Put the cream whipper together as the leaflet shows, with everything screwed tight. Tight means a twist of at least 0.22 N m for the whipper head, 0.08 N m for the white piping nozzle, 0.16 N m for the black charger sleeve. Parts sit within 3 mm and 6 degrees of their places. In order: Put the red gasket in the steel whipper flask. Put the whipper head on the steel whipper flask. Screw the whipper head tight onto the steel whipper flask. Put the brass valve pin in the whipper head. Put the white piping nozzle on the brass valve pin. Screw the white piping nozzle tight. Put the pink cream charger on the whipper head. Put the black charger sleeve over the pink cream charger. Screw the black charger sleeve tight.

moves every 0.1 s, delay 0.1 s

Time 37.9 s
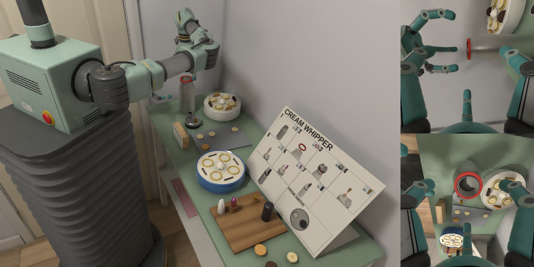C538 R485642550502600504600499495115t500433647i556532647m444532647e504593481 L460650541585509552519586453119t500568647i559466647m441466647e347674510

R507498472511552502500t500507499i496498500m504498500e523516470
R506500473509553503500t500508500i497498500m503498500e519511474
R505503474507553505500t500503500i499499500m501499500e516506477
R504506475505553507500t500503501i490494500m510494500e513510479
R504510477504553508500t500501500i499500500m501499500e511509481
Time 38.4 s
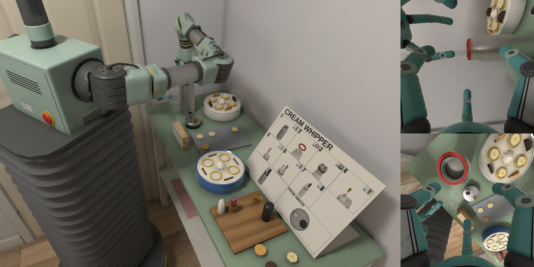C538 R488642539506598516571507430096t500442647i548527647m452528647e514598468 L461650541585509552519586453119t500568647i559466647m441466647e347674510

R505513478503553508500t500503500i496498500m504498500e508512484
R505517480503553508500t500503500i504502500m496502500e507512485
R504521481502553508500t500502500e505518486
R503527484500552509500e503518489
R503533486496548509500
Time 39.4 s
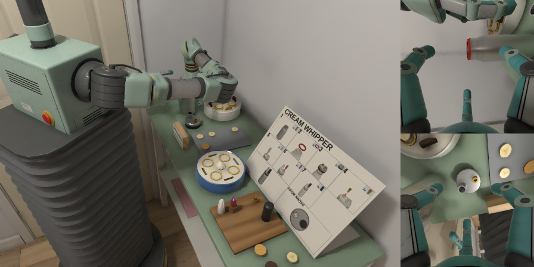C538 R492667526501600501458501409092t500446647i547527647m453527647e516613459 L461650541585509552519586453119t500568647i559466647m441466647e347674510

R498528500
R498514500
hold
hold
hold
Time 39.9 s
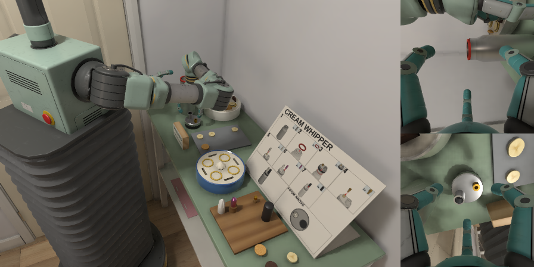C538 R491679526500600500457500410092t500446647i547527647m453527647e514620459 L461650541585509552519586453119t500568647i559466647m441466647e347674510

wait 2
R500504499
R500510498
R500522498e497508500
R499530499
R499532499
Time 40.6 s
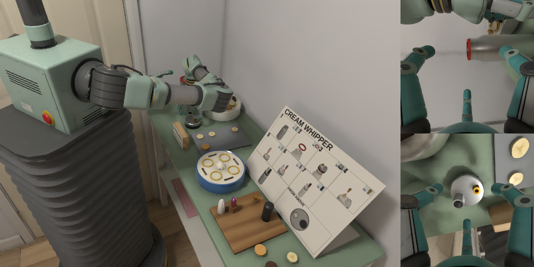C538 R492684525500600499457500410092t500446647i547527647m453527647e514621459 L461650541585509552519586453119t500568647i559466647m441466647e347674510

R499528500t500504500i496498500m503498500
R499521499t500512500i490494500m510495500
R499514499i490494500m510495500
R498507499t500500499i498499500m501500500
Rt500509498i487493497m513493497
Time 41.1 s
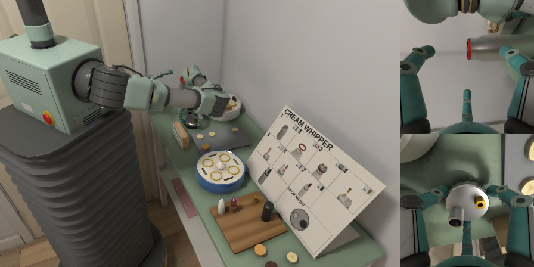C538 R492694526500600499457500410075t500455647i539522647m460523647e511627459 L461650541585509552519586453119t500568647i559466647m441466647e347674510

Rt500522494i472484491m528484491
Rt500534489i460477481m540477481
Rm538478482
Ri462478482
Rt500530491i463478483m536479484
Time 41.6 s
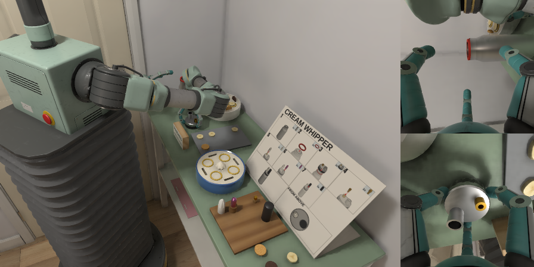C538 R492695526500600499457500410070t500457646i537522646m463522646e511627459 L461650541585509552519586453119t500568647i559466647m441466647e347674510

Rt500529491
R499497500
hold
Ri464479484m535479485
R499497500
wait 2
R499492499t500528492i465479485m534480486 Lt500506500i505497500m495497500
R499485499
R499474499t500527492i466479485
R499466499
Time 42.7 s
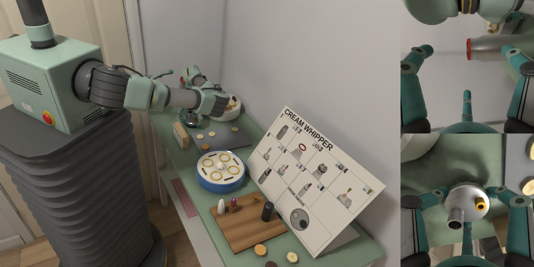C538 R492693526500600500457500410070t500457646i537522646m463522646e512626459 L461650541585509552519586453128t500572647i562464647m438464647e347674510

R499459499500499500500m533481486
R499455500501497499500
R498449501506490497500
R497443502512481493500 L499499499
R496438504517471488500 L500503499
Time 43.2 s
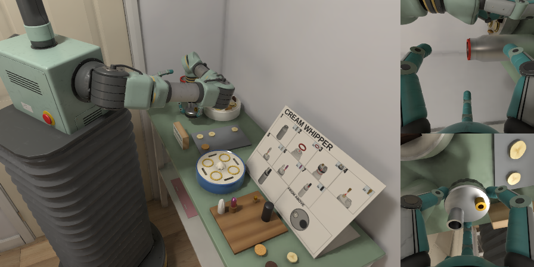C538 R492677526501600502461502408070t500457646i537522646m463522646e515617459 L461650541585509552519586453131t500574647i563463647m437463647e347674510

R495436506518464485500 L503509499500501500500
R494435511513458485500 L507520500
R493436517505454487500 L512530502500502499500
R492438525499453487500 L516540503500502499500
R490443532496452488500e487455528 L519546505500503499500e507503492
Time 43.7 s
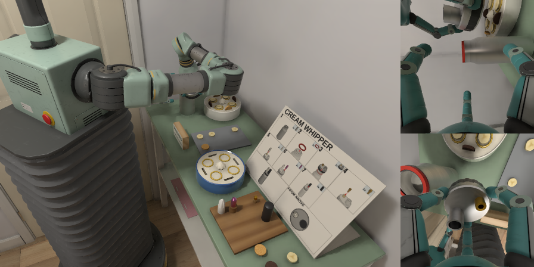C538 R490652530512596526513524404070t500457646i537522646m463522646e521600456 L463656541585509551519586453131t500574647i563463647m437463647e347675509

R488452541490454493500 L522546507e514502493
R486463547484457497500 L525542510500502500500e520501494
R486483547480464501500 L526531511
R487502542480470504500 L525520513
R491515531483478504500 L524511513
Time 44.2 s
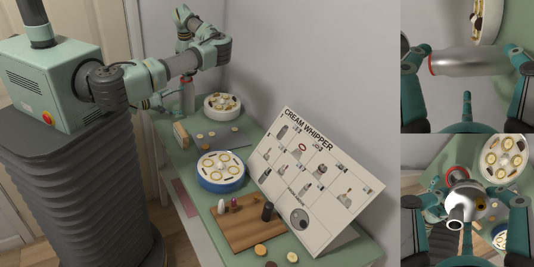C538 R486634547506599516571507430070t500457646i537521646m463522646e510582473 L473674544587509549518586453131t500574647i563463647m437463647e353676504

R494518519489485503500 L524506513
R497514508495491501500 L522502511
L518500509
R499502499500498500500 L513499506
L510499505
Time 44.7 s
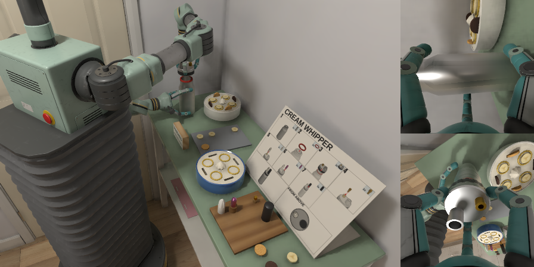C538 R483641556500600500584500446070t500457646i537521646m463522646e498582486 L483678550587509549518586453131t500574647i563463647m437463647e363675505

L506499503t500490500i494504500m506504500
R499498499 L503499502t500487500i490506500m510506500
hold
Lt500494500i491505500m509505500
Lt500496500i490505500m510505500
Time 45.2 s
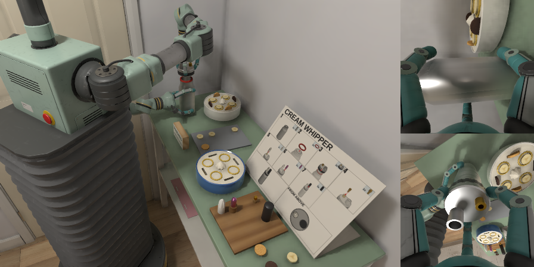C538 R483641556500600500585500447070t500457646i537521646m463522646e498582486 L486678552587509549518586453111t500562647i555468647m445468647e366674505

Lt500496500i490506500m499499500
Li490506500
Lt500507500i490505500
Li490505500
Li490505500
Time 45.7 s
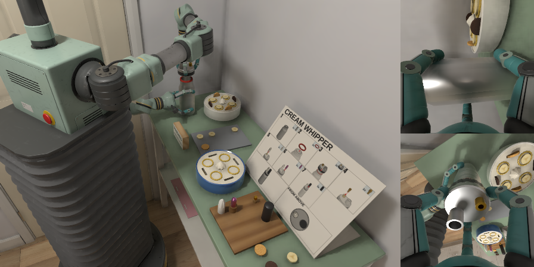C538 R484641555500600500585500447070t500457646i537521646m463522646e498582486 L486678551587509549518586453101t500559647i545475647m444468647e366674505

Li489505500
Lt500489500i493502499m508504501
Lt500477499i480509495m523513500
Lt500467496i468516488m537521495
Lt500472495i464517486m539522493
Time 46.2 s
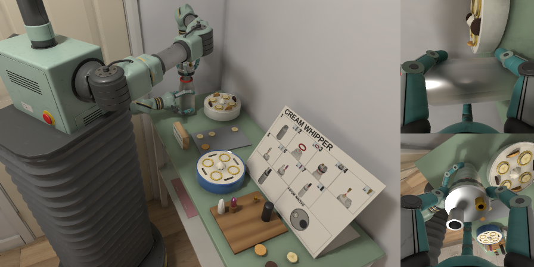C538 R484641555500600500585500447070t500457646i537521646m463522646e498582486 L486678552587509549518586453094t500556647i542479647m446469647e366674506

Lt500473495i466514487m541524491
hold
Li471507489
L497499501
L497500501i472505489
L497501501
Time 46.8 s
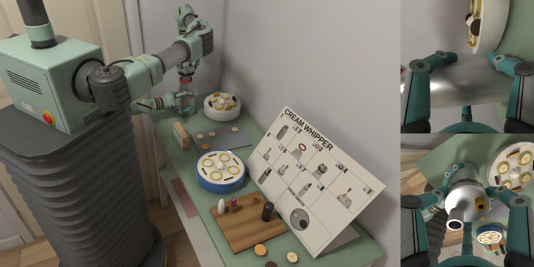C538 R484641555500600500585500447070t500457646i537521646m463522646e498582486 L486678551587509549518586452079t500547646i532491644m447467647e367674505

L497501501
L497501501
Li472504489m540528491
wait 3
Li471503489
R498499499
hold
hold
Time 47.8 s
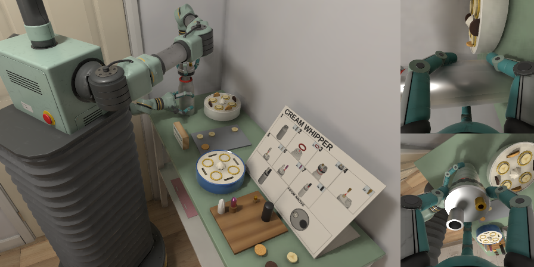C538 R484641555500600500585500447070t500457646i537521646m463522646e498582486 L487679551587509549518586452079t500545646i532491644m446466646e367674505

R497499499
R496501499500500499500
R496503498500500498500 Lt500480496i471502489m540529492
R497504499
R498504499
R498504499
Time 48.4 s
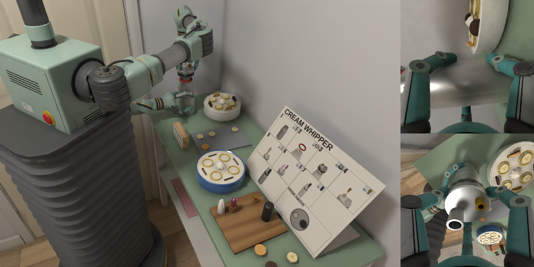C538 R483642555501600500585499447070t500457646i537521646m463522646e498583486 L487679551587509549518586452078t500545646i531490644m446466646e367674505

R498504499
R498504499 Li470502489m540530492
R499504499
R499505499
R499505499
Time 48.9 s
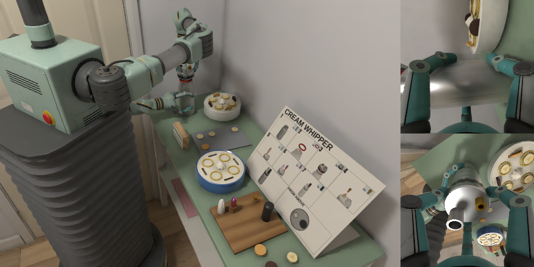C538 R483645555501600500585499447070t500457646i537521646m463522646e498584486 L487679551587509549517586452078t500545646i531490644m446466646e367674505

R498505499
R498503499500496500500 Lt500481496i470501489
R498503499500488500500
R499502499500476500500
R499501499500464500500
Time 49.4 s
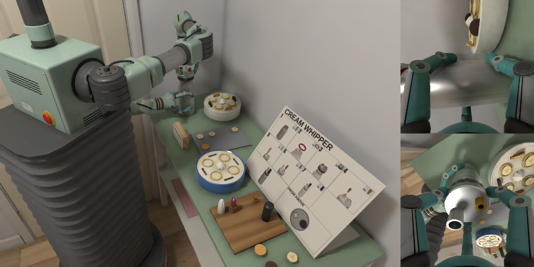C538 R483647555501600500587499451070t500457646i537521646m463522646e498586486 L486679551587509549517586452078t500544646i531490644m446466646e367674505

R499500499500455500500i467479486m532481487
R499500499500451500500
R499501499500452500500
R499502499500455500500 Lt500482496i470500489m541529492
R499502500500463500500
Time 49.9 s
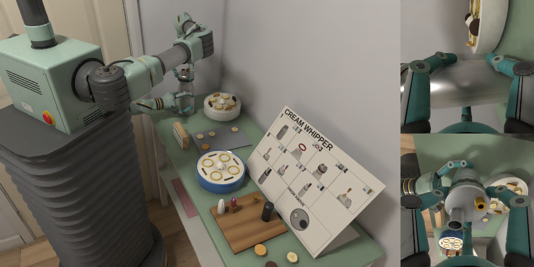C538 R483649555501600501600499509070t500457646i537521646m463522646e498584486 L486679551587509549517586452078t500544646i531490644m445466646e367674505

R498502500500472500500
R498502500499483500500
R498502499499491501500
L497500500
hold
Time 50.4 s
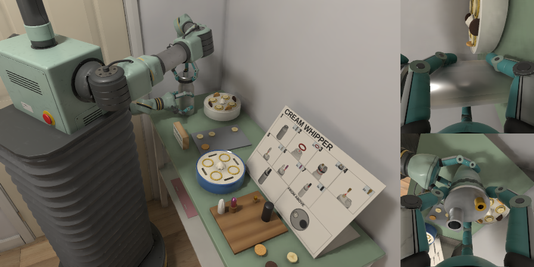C538 R483650555501600501589499546070t500457646i537521646m463522646e498584486 L486679551587509548517586452078t500544646i531490644m445466646e367674505

Li471499489m542529492
hold
hold
R499500499499513500500t500514497i482489495m517490496e497508503
R499501499499529500500t500499500i499500500m500500501
R499501499500548500500t500501500i499500500m500499500
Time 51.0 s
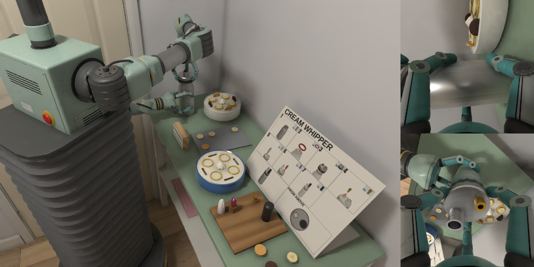C538 R483650555500600500591500541071t500456646i538521646m463522646e498584486 L486679551587509548517586452078t500544646i531489644m445466646e367674505

R498501499500560500500t500501500i499500500m501500500
R498500499500567500500t500504500i495497500m505497499
R498500499500570500500t500510499i487493498m513492498
R498500499500571500500t500517497i479488495m521487495
R498500500500571500500t500518497i478487494m522486494 Lt499483497i471498490
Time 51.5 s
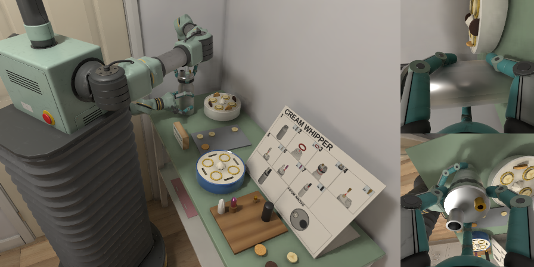C538 R483651555500600500590500456072t500456646i538522646m463523646e498588486 L486679551587509548517586452078t500544646i531489644m445466646e367673505

R498499500500571500500t500514497i482489495m518488495e497513501
R498499500500571500500t500511498i486492497m513490497
R499500500500571500500t500508499i490494498m510492498
R499499500500571500500t500506499i492495499m508494499
R499500500500571499500t500505499i493496499m506494499
